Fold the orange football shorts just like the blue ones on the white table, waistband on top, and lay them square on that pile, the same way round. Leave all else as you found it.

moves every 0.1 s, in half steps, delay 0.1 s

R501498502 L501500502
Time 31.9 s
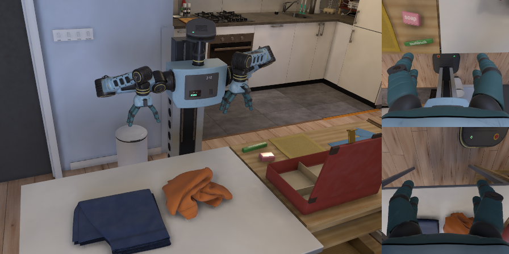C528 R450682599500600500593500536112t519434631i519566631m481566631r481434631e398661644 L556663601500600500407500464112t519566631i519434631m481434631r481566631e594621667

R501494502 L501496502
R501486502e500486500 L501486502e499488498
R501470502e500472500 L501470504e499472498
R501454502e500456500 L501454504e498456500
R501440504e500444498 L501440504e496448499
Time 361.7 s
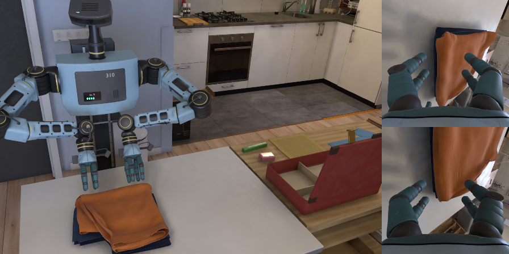C528 R412705506521578442530438427070t519457631i519543631m481543631r481457631e340639498 L451705520521578442531438428070t519543631i519457632m481457631r481543631e513643564

R497484512509500504500t500498500i500502500m500502500r500498500 L498482510510500502500t500502500i500498500m500498500r500502500
R498478510512500503500i500502500 L498478510512500503500
R498472510512500503500t500498500i500502500m500502500r500498500 L496474509511500505500t500502500i500497500m500498500r500502500e506480500
R498466508514500503500i500502500r500498500 L496468509513500505500r500502500e508476500
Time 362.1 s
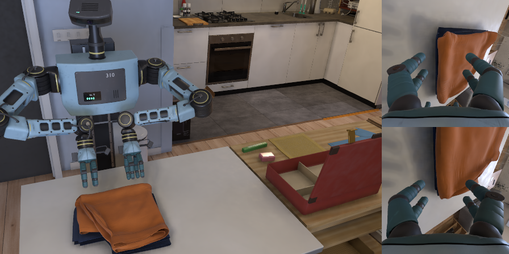C528 R411703508519581445531442425074t519455631i519545631m481545631r481455631e339637498 L451702522520581445532442425074t519545631i519455632m481455631r481545631e513642564

R498462508513500505500t500498500i500502500m500502500r500498500 L498464508513500505500t500502500m500498500r500502500e508476502
R499460506513500505500i500502500m500502500r500498500 L498460508513500505500m500498500r500502500e508474502
R499458506513500505500t500498500i500502500m500502500r500498500 L499458506513500505500t500502500i500498500m500497500r500502500
R499458506513502505500i500502500m500502500r500498500e492472498 L499456504512500503500m500498500r500502500
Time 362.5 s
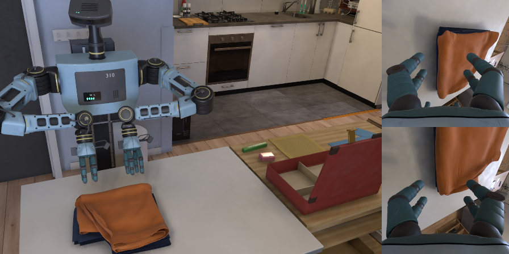C528 R411698509518585450532447421077t519453631i519546631m481546631r481454631e337634498 L450698523518585450533447422077t519547632i519453632m481454631r481546631e515638564

R499458504511502505500e493468496 L499458504514500503500
R500458502512500503500 L500458502512500503500
R500458502512500503500 L500458502511500505500
R500456500511500505500 L500456500511500505500
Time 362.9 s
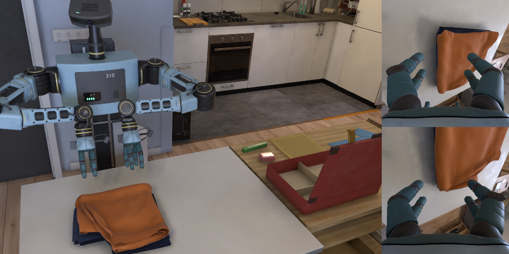C528 R410691509515589457533454417080t519452631i519548631m481548631r481452631e336629497 L450691523515589457534455418080t519548632i519452632m481452631r481548631e516634564

R500456502511500505500 L500456500511500505500
R500454500511500505500 L500456500512500503500
R502454500512500503500 L500454500512500503500
R502454500512500503500 L498454500514500503500
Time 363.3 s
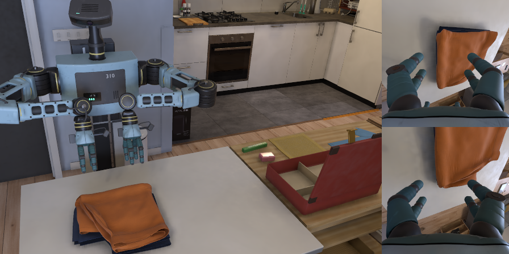C528 R410684509513592463534461415080t519452631i519548631m481548631r481452631e335626498 L450684523513592463535461415080t519548632i519452632m481452631r481548631e517631565

R500452500512500503500 L498452500511500505500
R500452500513500505500 L500452500511500505500
R500450498513500505500 L500450500511500505500
R502448499511500505500 L500448500512500503500
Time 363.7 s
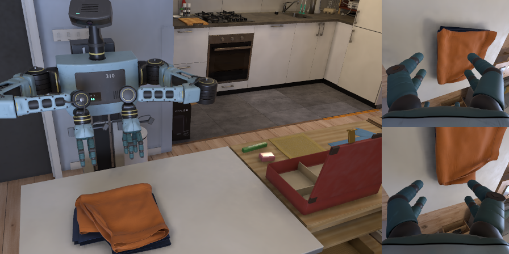C528 R410676509511594469535467412080t519452631i519548631m481548631r481452631e334622498 L450676523511594469536467413080t519548632i519452632m481452631r481548631e517628564

R502450500512500503500 L500450498512500503500
R502464500 L500464500
R500480502
hold
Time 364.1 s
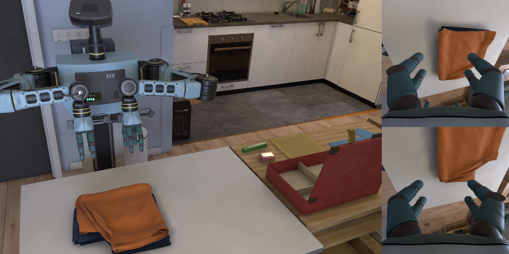C528 R411669509509596475536474410080t519452631i519548631m481548631r481452631e334619498 L450669523509596475537474411080t519548632i519452632m481452631r481548631e516624564

hold
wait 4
R500500500 L500500502
hold
hold
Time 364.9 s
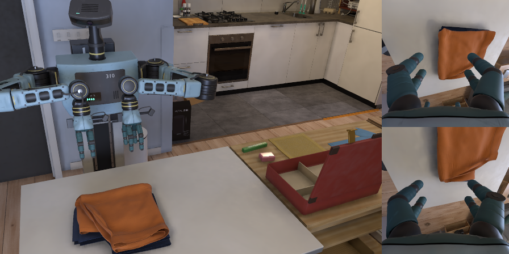C528 R411668509509597476536474410080t519452631i519548631m481548631r481452631e334619498 L450668523509597476537474411080t519548632i519452632m481452631r481548631e516624564

L500500502
hold
R500500502
hold
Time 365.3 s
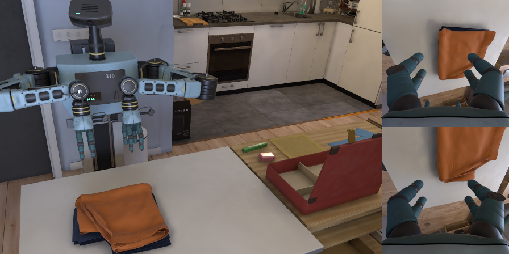C528 R411668508509597476536474410080t519452631i519548631m481548631r481452631e334619498 L450668523509597476537474411080t519548632i519452632m481452631r481548631e516624564

hold
hold
hold
hold
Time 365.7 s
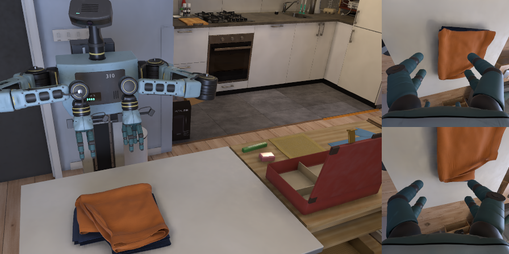C528 R411668508509597476536474410080t519452631i519548631m481548631r481452631e334619498 L450668523509597476537474411080t519548632i519452632m481452631r481548631e516624564

done
